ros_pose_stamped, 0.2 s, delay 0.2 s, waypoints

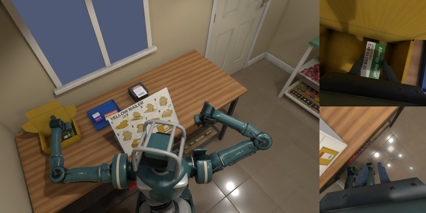R 315 -258 1014, 22 0 -98, 0 -100 0, 28. L 392 643 903, 29 16 -94, 44 -90 -2, 49. Base. Camera -360 -20 2095, 61 1 -79, -4 -100 -5
right_pose: {position: {x: 0.3154, y: -0.2582, z: 1.0139}, orientation: {x: -0.994, y: 0.001, z: -0.110, w: 0.001}}
right_gripper: {position: 0.0282}
left_pose: {position: {x: 0.3917, y: 0.6426, z: 0.9033}, orientation: {x: -0.960, y: -0.221, z: -0.163, w: 0.047}}
left_gripper: {position: 0.0488}
base: {forward: 0.0000, left: 0.0000, turn_left: 0.000}

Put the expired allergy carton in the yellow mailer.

right_pose: {position: {x: 0.3156, y: -0.2578, z: 1.0130}, orientation: {x: -0.993, y: 0.001, z: -0.114, w: 0.004}}
left_pose: {position: {x: 0.3912, y: 0.6421, z: 0.8818}, orientation: {x: -0.960, y: -0.221, z: -0.165, w: 0.047}}
left_gripper: {position: 0.0453}
base: {forward: 0.0000, left: -0.0001, turn_left: 0.000}
